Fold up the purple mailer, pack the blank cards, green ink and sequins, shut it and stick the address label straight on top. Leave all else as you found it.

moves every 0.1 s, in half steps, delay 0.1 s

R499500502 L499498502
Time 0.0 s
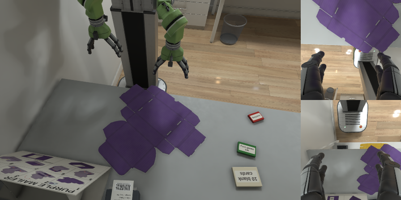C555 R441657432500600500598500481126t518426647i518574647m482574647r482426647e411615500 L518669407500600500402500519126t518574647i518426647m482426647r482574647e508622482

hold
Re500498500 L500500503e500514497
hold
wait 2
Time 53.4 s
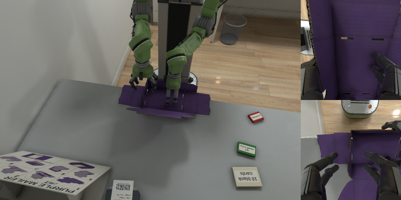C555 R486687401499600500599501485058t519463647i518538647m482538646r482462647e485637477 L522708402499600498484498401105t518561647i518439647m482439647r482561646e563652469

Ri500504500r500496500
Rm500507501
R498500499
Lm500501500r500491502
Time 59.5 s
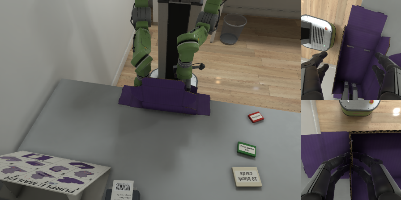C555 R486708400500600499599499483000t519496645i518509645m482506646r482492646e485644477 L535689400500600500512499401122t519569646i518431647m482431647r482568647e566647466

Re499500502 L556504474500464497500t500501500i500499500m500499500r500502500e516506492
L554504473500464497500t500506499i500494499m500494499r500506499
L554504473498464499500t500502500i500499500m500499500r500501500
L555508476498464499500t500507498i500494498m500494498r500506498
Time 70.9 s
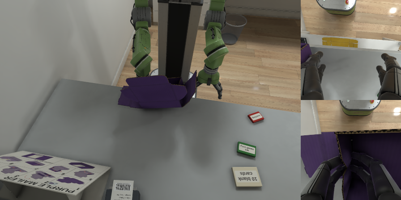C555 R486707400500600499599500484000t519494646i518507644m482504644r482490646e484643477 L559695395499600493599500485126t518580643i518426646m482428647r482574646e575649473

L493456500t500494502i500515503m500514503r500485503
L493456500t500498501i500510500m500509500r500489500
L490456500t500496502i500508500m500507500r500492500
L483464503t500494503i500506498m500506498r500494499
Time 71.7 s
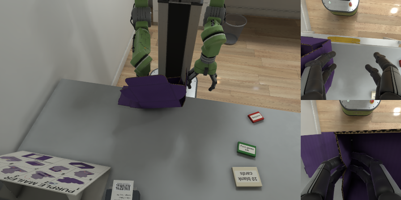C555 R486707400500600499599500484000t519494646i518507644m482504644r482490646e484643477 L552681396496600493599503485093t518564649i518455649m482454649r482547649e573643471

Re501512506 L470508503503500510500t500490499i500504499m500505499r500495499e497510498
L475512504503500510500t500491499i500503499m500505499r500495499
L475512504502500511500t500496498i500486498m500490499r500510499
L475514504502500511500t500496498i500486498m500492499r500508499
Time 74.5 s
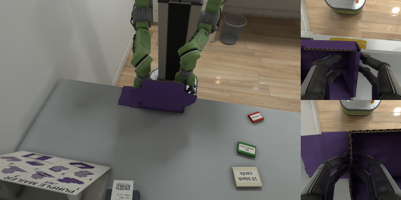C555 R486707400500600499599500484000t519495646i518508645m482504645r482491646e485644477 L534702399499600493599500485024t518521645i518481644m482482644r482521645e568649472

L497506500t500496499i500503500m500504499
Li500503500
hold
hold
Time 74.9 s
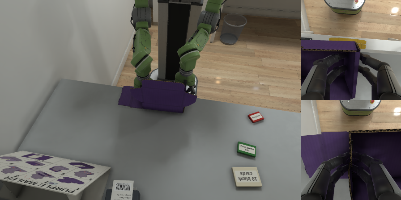C555 R486707400500600499599500484000t519495646i518508645m482504645r482491646e485644477 L535703399499600493599499485021t518520645i518483644m482484644r482520644e568649472

Rt500514493i500482491m500481490r500521489 L500504500500500503500t500492497i500508497m500508497r500487496
Rt500516492i500480489m500479488r500523488 L503504500501500506500i500509497m500510497r500486496
Ri500479489r500524488 L503504500502500507500t500488497i500514496m500514496r500482495
L504504501502500507500t500489497i500513496m500514495r500483494
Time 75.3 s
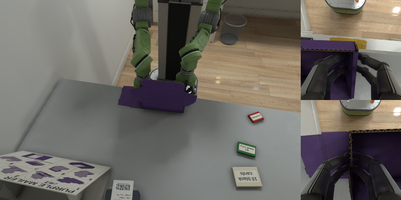C555 R486708400500600499599500484000t519495645i518508645m482504645r482491646e484644477 L535703399497600493599502485014t518517643i518486643m482487643r482516644e569650472

L504502501501500506500t500490497m500513495r500484494
Rt500512495i500484493m500484492r500518492 L503502500501502506500i500509496
R502518507t500504498i500494498m500494498r500506498 L504502498502502507500
R502512507t500499500i500501500m500501500r500499500 L506502499501500506500m500511495r500488496
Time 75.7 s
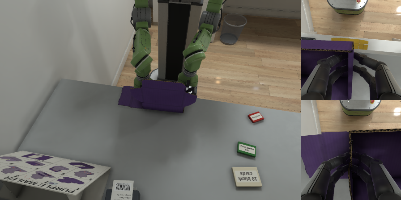C555 R486707400500600499599500484000t519495645i518508645m482504645r482491646e484644477 L536703399493600494599506485005t518511643i518490643m482490643r482511642e570650473

R501504506501498498500t500499500i500501500m500501500r500499500 Li500509496r500489496
R499498504i500499500m500499500r500501500 Li500510496m500513494
R500492503i500499500m500499500r500499500 Lr500490496
R500482500t500498500i500501500m500501500r500498500
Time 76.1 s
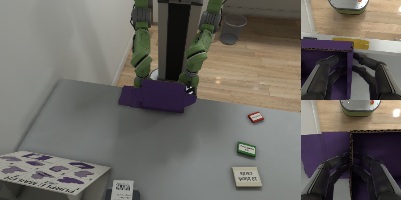C555 R486707400500600500599500485001t519493646i518510646m482506646r482489646e484644477 L537703398491599494599508485005t518511642i518490643m482490643r482510642e571650473

R500458500t500489500i500509500m500511500r500491500
R500436500t500494500i500505500m500507500r500496500
R502430501t500493500i500508500m500509500r500494500
R504432501i500505501m500505501
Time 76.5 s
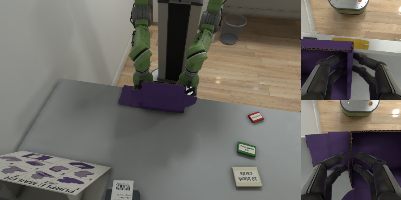C555 R486697399501600499599499485015t519485646i518516646m482513646r482484646e484642477 L537703398491599494599508485005t518511643i518490643m482490643r482510642e571650473

R518442496500500497500t500491501i500510501m500510501r500491501
R534456488496500495500t500496501i500505501m500505501r500496501
R549478481495498494500t500492500i500509500m500508500r500492500
R559494477494500491500t500497500i500504500m500503500r500497500
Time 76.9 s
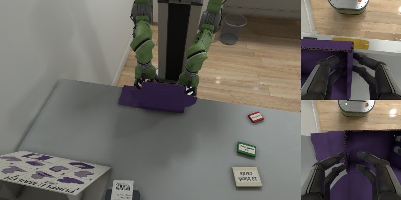C555 R493685397504600497599496485031t519478647i518525647m482522647r482476647e486637474 L537703398491599494599508485005t518511643i518490643m482490643r482510642e571650473

R562504476493500490500t500493500i500508500m500508500r500492500 Lm500513493
R564504477491500489500t500497500i500503500m500504500r500497500 Lt500495498
R563504479491500489500t500493500i500508500m500508500r500492500
R564504477493500490500t500497500i500503500m500503500r500497500
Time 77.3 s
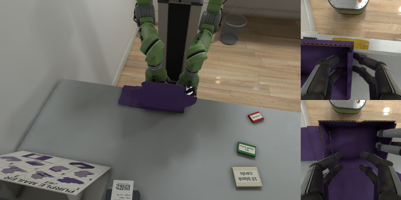C555 R505686392511599493598488485043t519472647i518531647m482528647r482471647e489638472 L537703398491599494599508485005t518511643i518490643m482490643r482510642e571650473

R562504476493500490500t500493500i500507500m500507500r500492500e515492489
R558504478490500490500t500489500i500511500m500511500r500489500
R537502487t500485500i500516500m500516500r500484500
Rt500488500i500512500m500513500r500488500 Lr500491497
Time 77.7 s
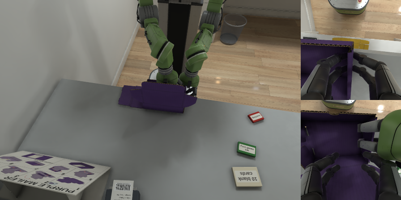C555 R518687387517598488597482486063t519461647i518540647m482538647r482461647e493637470 L537703398491599494599508485005t518511643i518490643m482490643r482510642e571650474

Ri500505500r500494500
hold
hold
hold
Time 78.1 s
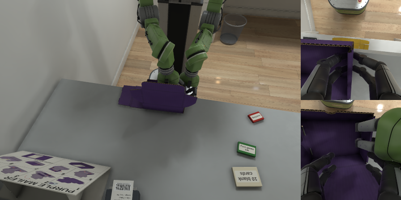C555 R519687386517598487597481486080t519452647i518548647m482548647r482452647e493637470 L537703398491599494599508485005t518511643i518490643m482490643r482510643e571650474

R511520498501502498500e504490498 Lt500499500i500505498m500508496r500495499e501486498
R520538497 Lt500501501i500502499m500505498r500499500
R514534498 Lt500502501i500499500m500502499r500501501
R503524502 Lt500503501i500497501m500501500r500503502
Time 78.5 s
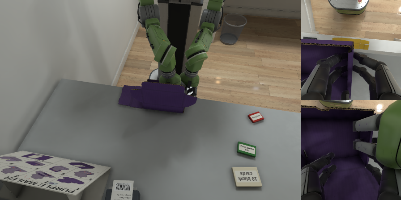C555 R522693386518598488597481485081t519452647i518549647m482548647r482452647e494637469 L537703398491599494599508485007t518513644i518489643m482489643r482512643e571648474

R495516504 Lt500503501i500496502m500501500r500503502
R491520506 L502500501t500498500i500502500m500502500r500497499
R492518504i500496501 Lt500498501i500503500m500502501r500496499
Ri500493502 Lt500498500m500501500r500497499
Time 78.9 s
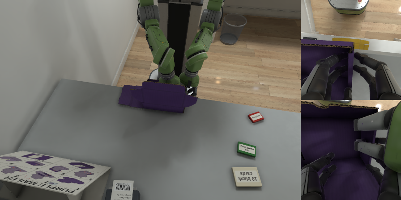C555 R521694386520597487597478486086t519452647i518554645m482548647r482452647e493637469 L537703399491599494599508485008t518513645i518489644m482489644r482512644e571648474

Ri500491502 Lm500502500r500497500
Ri500489502 Lt500498500m500503500
R499514504i500488502
Ri500487502
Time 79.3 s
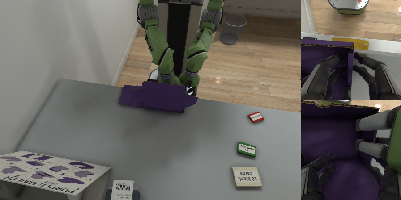C555 R521694386520597487596478486086t519452647i518554646m482548647r482452647e493637469 L537703399491599494599508485007t518513645i518489644m482489645r482512645e571648474

Ri500486502 Lt500499500m500502499r500498499
R500512503i500485502 L494500501t500500499i500501500m500501500r500499500
R500508503500502507500i500484502 L487500501500500497500t500500499i500500499m500500499r500501500
Ri500484501 L486500499501502496500t500501500i500499500m500499500
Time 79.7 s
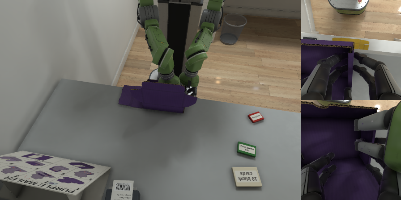C555 R521694386520597487596478486083t519452647i518551646m482548647r482452647e493637469 L537703399492599494599507485008t518513645i518489644m482489645r482513645e571648474

L486500499500502497500t500501500i500498500m500498500r500501500
Lt500502500i500497500m500497500r500501499
L494498501t500503500i500496500m500496500r500502499
R498512506
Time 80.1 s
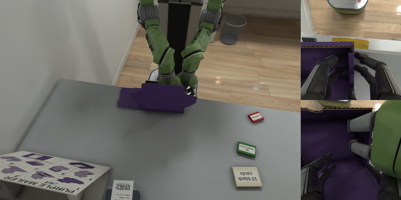C555 R521694385520597487596478485080t519452647i518547646m482548647r482452647e494637469 L535703398494600494599505484012t518515645i518487644m482487645r482516645e569647473

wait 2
L499500502
Lt500500501i500498502m500498502r500501501
L502500501m500499501r500500501
L506500499t500496499i500506499m500506498r500493498
Ri500490501 L507500500t500489496i500516494m500516494r500483494
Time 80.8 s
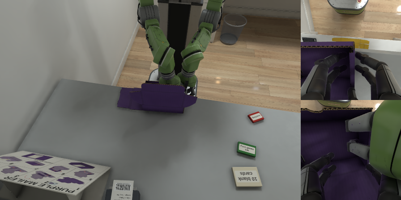C555 R521694385520597486596478485079t519452647i518547646m482548647r482452647e494637469 L534703398493600494599506484018t518517646i518483646m482483646r482519646e569647473

L507498500500500503500t500489496i500516494m500516494r500484494
L506498499t500501502i500495502m500493503r500506502
L507498500500500503500t500502501i500501500m500500501r500499500
L508498499t500496498i500511496m500510496r500490497
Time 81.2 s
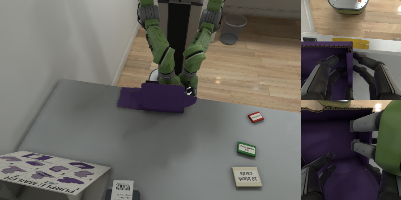C555 R521694385520597486596478485080t519452647i518548647m482548647r482452647e494637469 L536703398492600494598507484006t518511644i518488644m482490644r482512644e570648473

L508500499t500488494i500521490m500520490r500480491
L506500499500500500500i500520491m500520491r500482492
Lm500519491r500484493
hold
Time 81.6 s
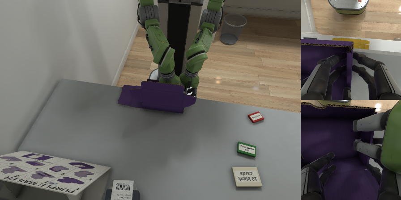C555 R521694385520597486596478485081t519452647i518549647m482548647r482452647e494637469 L537703398491599494598508484004t518510644i518490644m482489644r482509643e571648473

L503498500500500500500
Ri500488501
hold
Ri500487501
Ri500487500
R496514505 Lt500492497i500515493m500516493r500487494
R494520505i500486500 Lt500496498i500511495m500512495r500492496
R490524507 Lt500498499i500508497m500509497r500495498
Lt500499500i500505498m500506498r500497499
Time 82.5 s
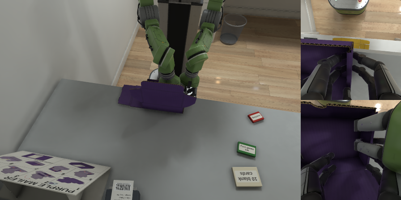C555 R521694385520597486596478485083t519452647i518551646m482548647r482452647e493638470 L537703398490599494598509484005t518510644i518490645m482489645r482510644e571648473

R495522506i500483501 L503500500t500500501i500504498m500505498r500498499
R495522506i500482501 Li500503499m500504498r500499500
Ri500481501 Lt500501500i500502499m500503499r500501500
Ri500480501 Li500501500m500503499
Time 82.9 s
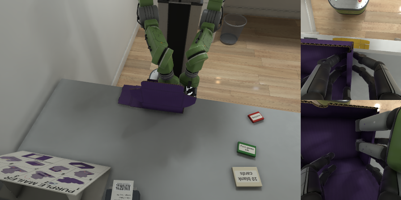C555 R520694385521597486596477485084t519452647i518552646m482548647r482452647e493638470 L537703398491599494598508484007t518511645i518489645m482488645r482510644e571648473

Ri500479501 Lt500501500m500503499
Ri500478501 Lm500502499
Lt500501500r500501500
Ri500477501
Ri500476501
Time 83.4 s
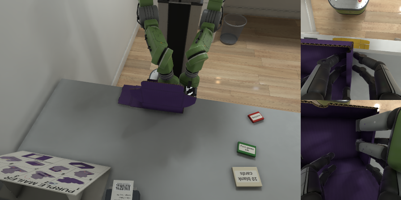C555 R521694385521597486596477485084t519452647i518552646m482548647r482452647e493638470 L537703398490599494598508484009t518513645i518488645m482487645r482512644e571648473

R495510506 Lt500498499i500505498m500506498r500497499
R490476507i500475500 Lt500492497i500513495m500513495r500489496
R488464506 Lt500487495i500520490m500521490r500482492
R495476504i500497500 Lt500488495m500519491
Ri500514500
